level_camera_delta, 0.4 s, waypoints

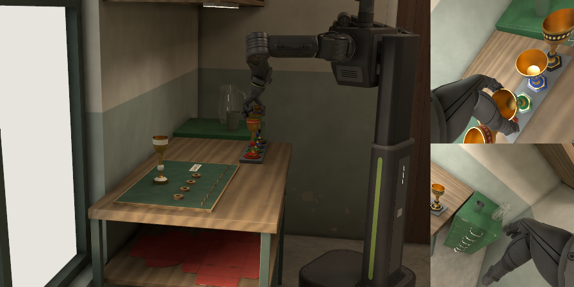R 548 209 2860, 0 100 0, -90 0 44, 81, tips 13 -10 103, 18 89 104, 3 90 105, -11 90 102, -24 88 86. L 186 452 2436, 32 94 -14, 85 -35 -39, 64, tips 13 0 105, 20 -77 105, 6 -78 106, -8 -34 55, -18 -32 50. Base. Camera 1394, 0 23 97, 100 -1 0

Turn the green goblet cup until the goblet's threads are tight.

R500500500t500500500 L500501501500410501486t500494500i500506500m500506500r500500499l500500499 B500500500
